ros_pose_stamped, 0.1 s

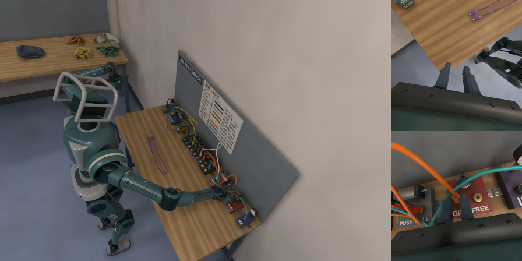R 655 -493 75, 70 -1 -71, -3 -100 -1, 16. L 312 415 283, 19 -22 -96, -73 -68 1, 27. Base. Camera -44 -936 1344, 44 56 -70, 85 -51 13
right_pose: {position: {x: 0.6546, y: -0.4929, z: 0.0751}, orientation: {x: 0.925, y: -0.014, z: 0.379, w: 0.002}}
right_gripper: {position: 0.0158}
left_pose: {position: {x: 0.3117, y: 0.4154, z: 0.2832}, orientation: {x: 0.907, y: -0.396, z: 0.132, w: 0.062}}
left_gripper: {position: 0.0273}
base: {forward: 0.0000, left: 0.0000, turn_left: 0.000}

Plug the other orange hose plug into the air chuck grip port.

right_pose: {position: {x: 0.6545, y: -0.4929, z: 0.0691}, orientation: {x: 0.925, y: -0.014, z: 0.380, w: 0.002}}
right_gripper: {position: 0.0000}
left_pose: {position: {x: 0.3117, y: 0.4155, z: 0.2832}, orientation: {x: 0.907, y: -0.395, z: 0.132, w: 0.063}}
base: {forward: 0.0001, left: 0.0001, turn_left: 0.000}
